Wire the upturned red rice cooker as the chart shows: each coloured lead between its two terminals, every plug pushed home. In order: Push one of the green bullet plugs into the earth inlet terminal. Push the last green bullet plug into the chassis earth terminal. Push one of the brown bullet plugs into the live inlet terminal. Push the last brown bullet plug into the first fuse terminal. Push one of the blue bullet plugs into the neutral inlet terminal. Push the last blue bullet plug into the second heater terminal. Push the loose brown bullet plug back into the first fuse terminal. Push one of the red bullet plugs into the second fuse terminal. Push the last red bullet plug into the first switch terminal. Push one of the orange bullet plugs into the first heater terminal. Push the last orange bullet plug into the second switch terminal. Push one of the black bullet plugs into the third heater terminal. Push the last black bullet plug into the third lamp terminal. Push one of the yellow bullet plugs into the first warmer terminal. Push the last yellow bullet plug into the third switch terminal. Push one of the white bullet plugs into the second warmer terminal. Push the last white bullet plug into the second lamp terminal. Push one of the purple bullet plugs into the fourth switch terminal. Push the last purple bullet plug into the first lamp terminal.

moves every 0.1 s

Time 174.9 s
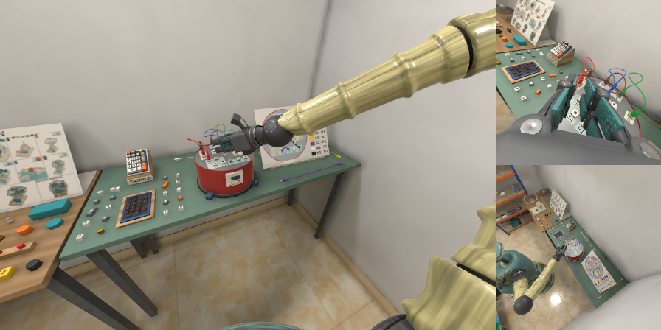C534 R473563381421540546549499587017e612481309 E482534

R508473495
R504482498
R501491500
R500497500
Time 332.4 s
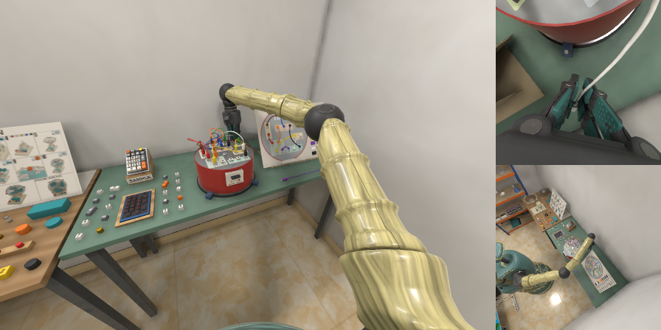C534 R477591457509599494415511552010e556542374 E482534

R497448492503528503500e504476492
R497448492504529503500e505474491
R501449490504528503500e508474491
R504451486503528503500e514475489
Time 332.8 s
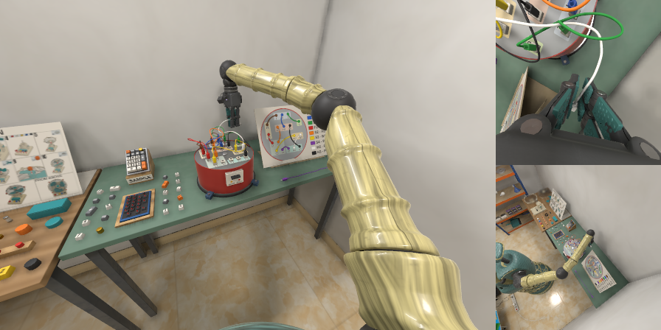C534 R477569453502600497444504583010e559531370 E482534

R509458481502529504500e524478488
R513467478501528506500e533484489
R516477476499527509500
R518485476498526511500
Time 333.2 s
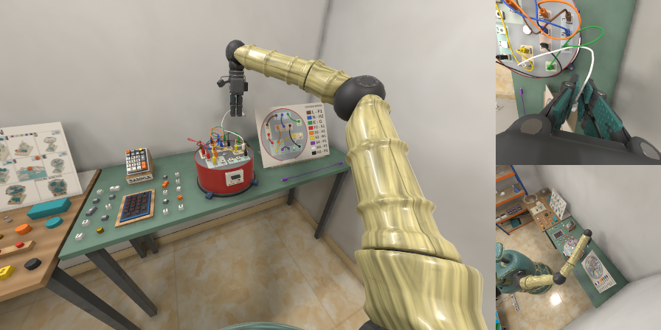C534 R482554444492600500483499598010e573524365 E482534

R520491476499526512500
R521495475500526513500e559504482
R521498473501526513500e560508480
R521500473503526513500e560508476
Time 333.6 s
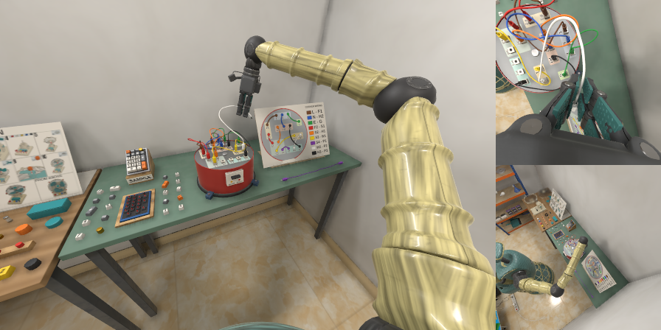C534 R491551433475597506522499598010e598524358 E482534

R519501471504526513500e556508474
R517501468505525513500e554510472
R514502466508523514500e552510469
R511503463510522514500e550513468
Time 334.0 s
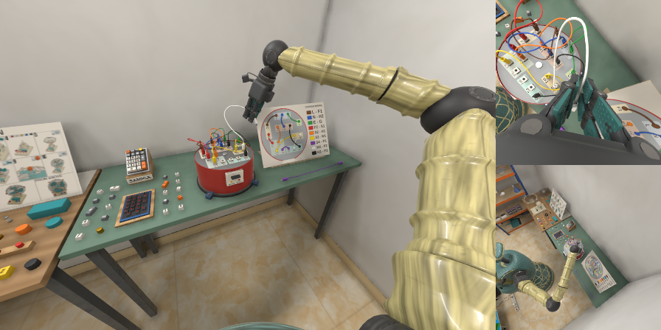C534 R499552420463589527557499582010e622528346 E482534

R507504460512521514500e545514469
R502505460514520514500e538513472
R494507460516519514500e526509479
R486509463516518513500e511503490
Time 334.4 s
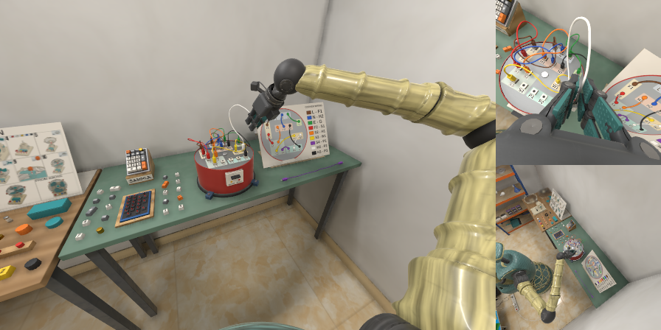C534 R500554404458571556579499561010e637533335 E482534

R473511470517516512500e492495505
R466513479517514510500e477490518
R471521487513510507500
R482527494508505504500
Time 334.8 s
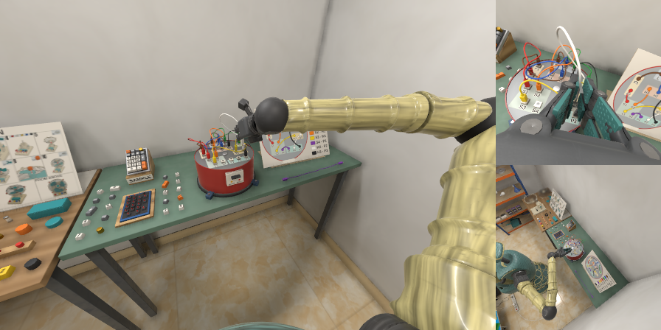C534 R489560393463549579590500543010e631530340 E482534

R493525498504502502500
R498519499
R500510499
hold
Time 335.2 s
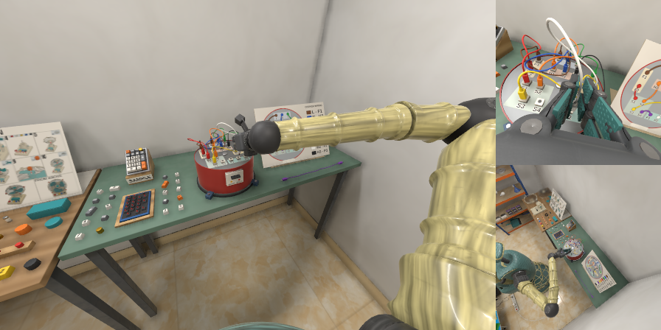C534 R487569393463546581591500542010e628532343 E482534

hold
R499500500
hold
R499501501
R498505503
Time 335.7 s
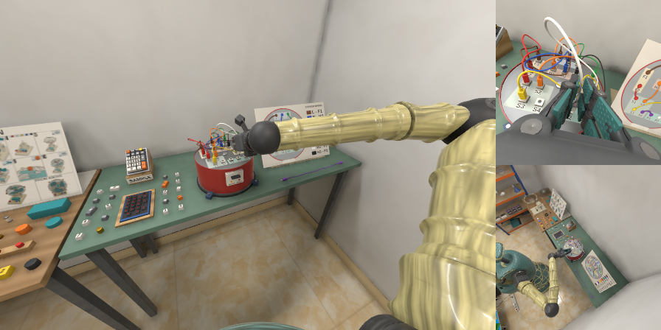C534 R487569393463546581591500542010e628532343 E482534

R496510505
R497511504
R499510501
R499507501
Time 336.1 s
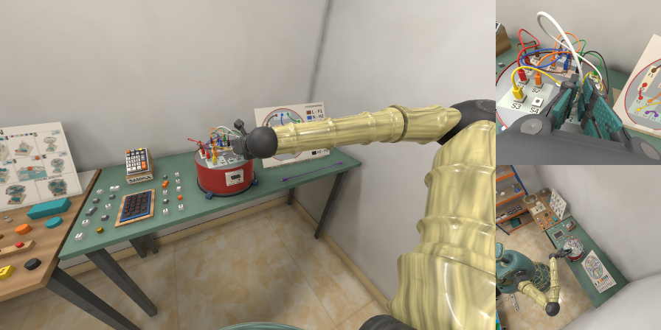C534 R486573395463545581591500542010e627534345 E482534

R499506502500500500495
R499506502500500500495
R499508501500500500495
R499509501
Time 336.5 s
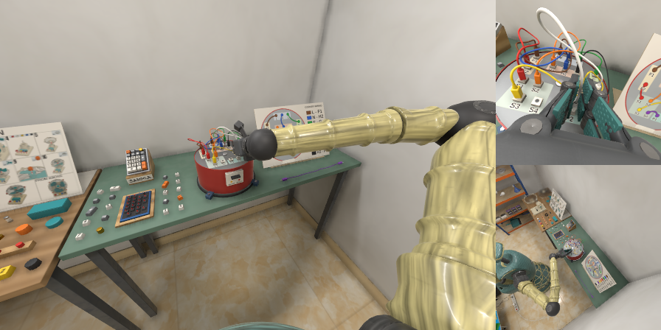C534 R486574395463545581591500541009e626534345 E482534

R499510501
R499511501
hold
R499507501
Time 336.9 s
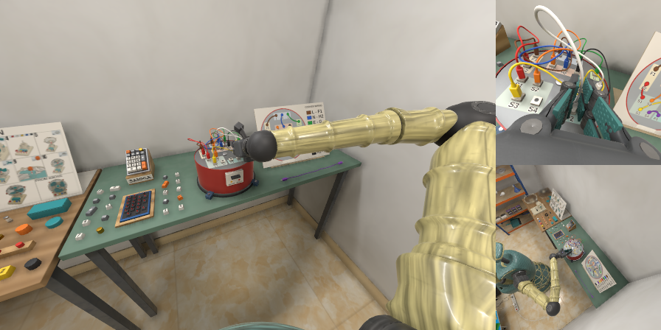C534 R486575395463545581591500541009e626535346 E482534

R499502500
hold
hold
R500500500
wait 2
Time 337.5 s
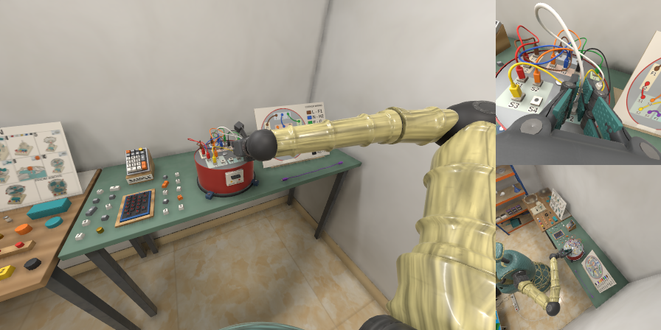C534 R486575395463545581591500542009e627535345 E482534

hold
R499500500500500500510
R499500500500500500507
hold
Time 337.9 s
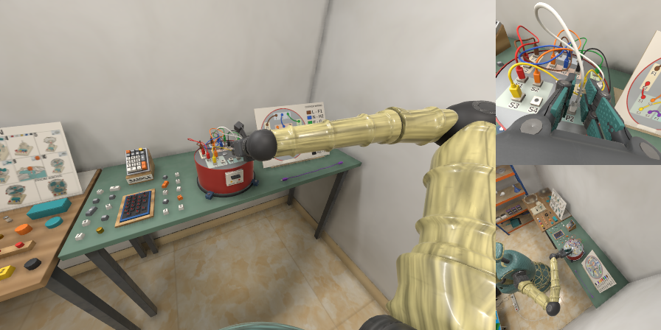C534 R486575395463546581591500542016e626535345 E482534

hold
R500499498
R504494490500501499500
R509488478499502499500
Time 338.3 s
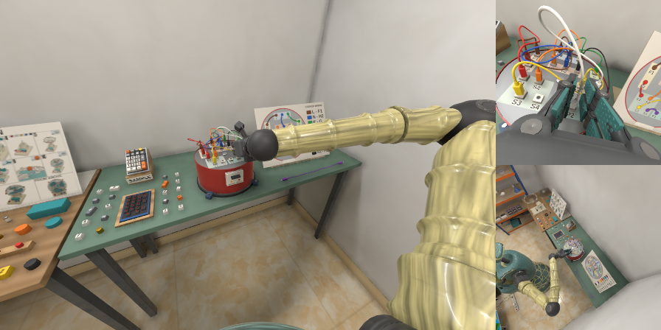C534 R487574392464546581591500541016e627534344 E482534

R513479469494510498500
R516473465488518496500
R516465474484523496500e478458493
R520459487483525496505e480462492
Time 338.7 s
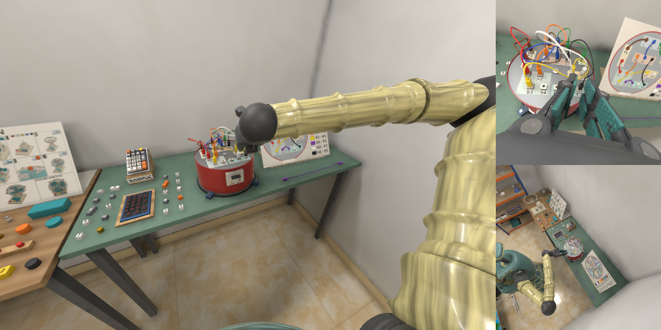C534 R495561380487561578599501516016e623521341 E482534

R531467504483525498500e491476491
R541479516483524499500e504491491
R548494523483524501500e511505494
R550506526483525502500e513512497
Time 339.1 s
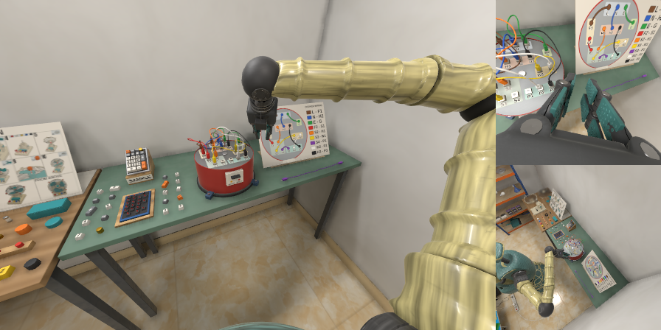C534 R512554387511579560598501481021e624516337 E482534

R547519525484525504500e513517500
R544529523484525505500e514521502
R539538519485524507500e514525503
R534544516486524508500e514526502
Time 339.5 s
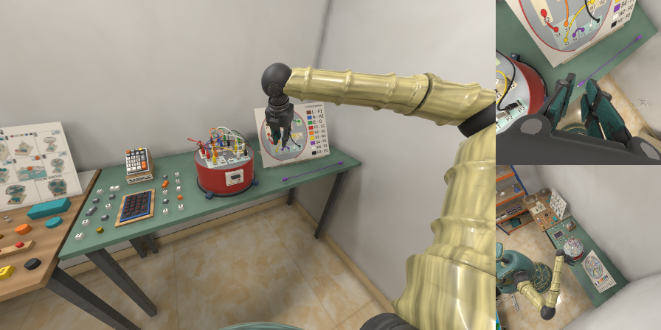C534 R530568397520592534585501447021e630526337 E482534

R529547513487524509500e515527501
R525550510487524510500e515529501
R522552508488524512500e518531498
R520553506490524512500e520533495
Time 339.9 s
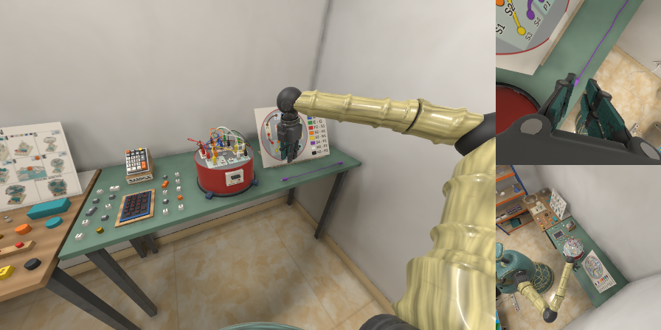C534 R541590401512599509561500420021e637538337 E482534

R516549503492521512500e520531492
R511544501494518511500
R506535500497512508500
R502525500499505503500
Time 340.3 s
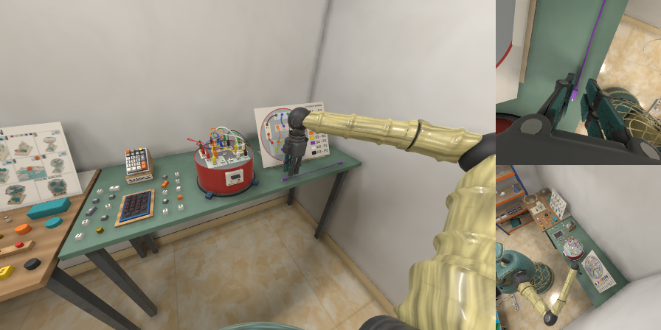C534 R545608402500600499541499409021e644549334 E482534

R500513500
hold
R500500499
hold
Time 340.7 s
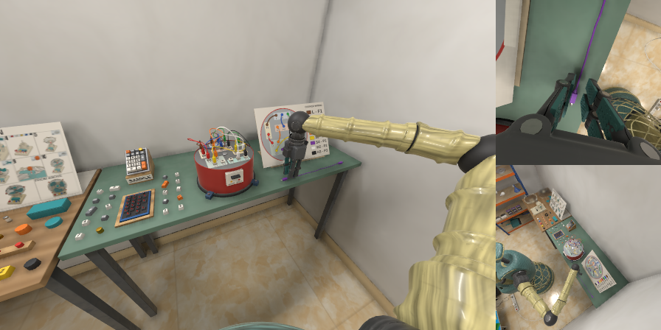C534 R545610402500600499541499409021e644550335 E482534

hold
R499501500
R499503500
R500505500
R500506500501500501500
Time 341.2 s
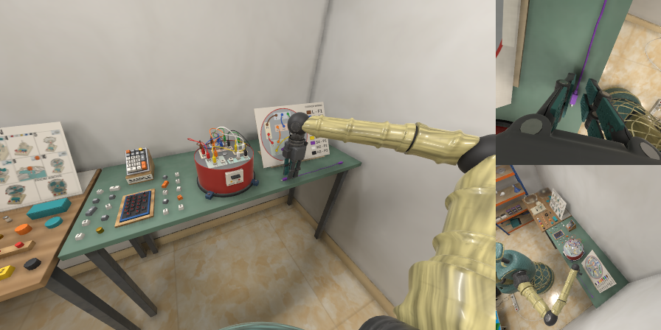C534 R545611403500600499541499409021e644550335 E482534

R500505500
R500505499
R499505500
R499504500
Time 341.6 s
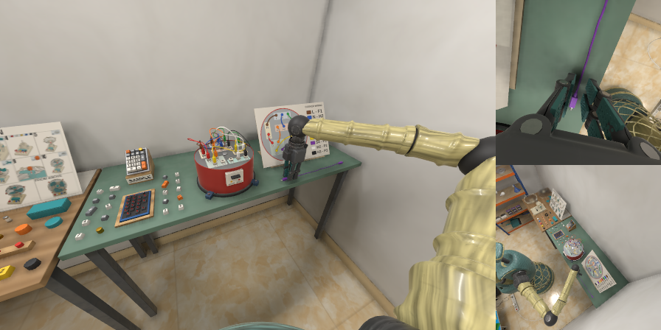C534 R545614403499600500541500409021e645551334 E482534

R500503500
R500503499
hold
R500502500
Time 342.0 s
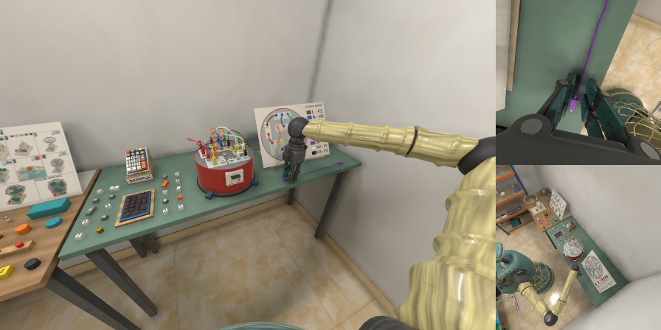C534 R545615402499600500541500409021e645551334 E482534

R500502500
R500500500
hold
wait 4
R499500500500500500487
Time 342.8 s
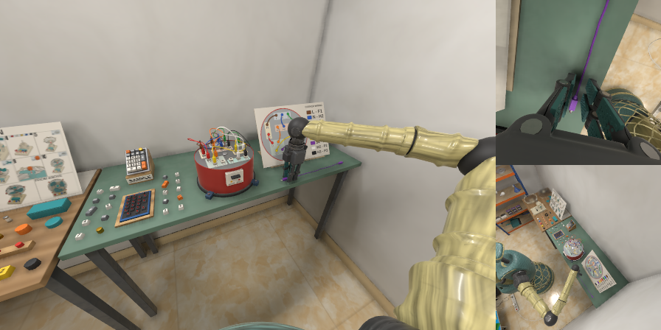C534 R545615403499600500541501409021e645551334 E482534

hold
R500499499
hold
hold
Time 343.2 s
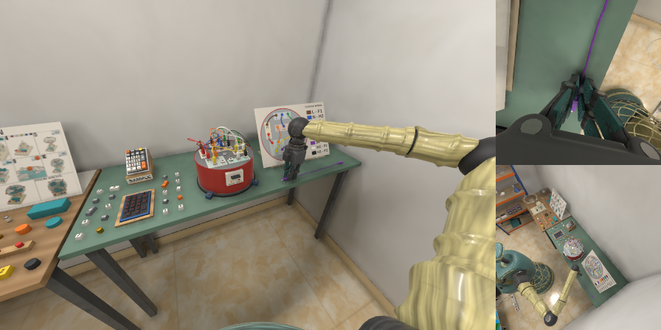C534 R545615402499600500541501409010e645551334 E482534

hold
hold
R499499500
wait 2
R497485500500499499500
R494469500501497497500
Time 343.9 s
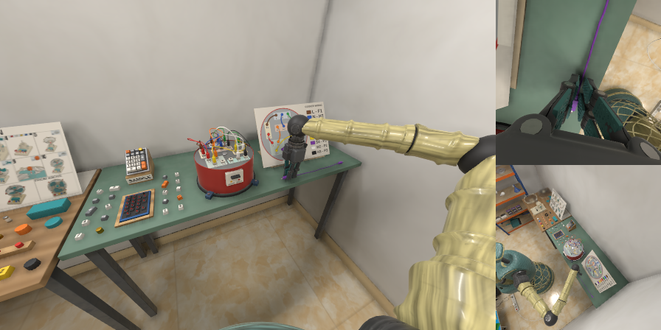C534 R544611403500600500542500409010e644550334 E482534

R486457501504491493500
R479454501506485489500e475471515
R475456502508482486500e471468516
R474461502509481486500e471469514
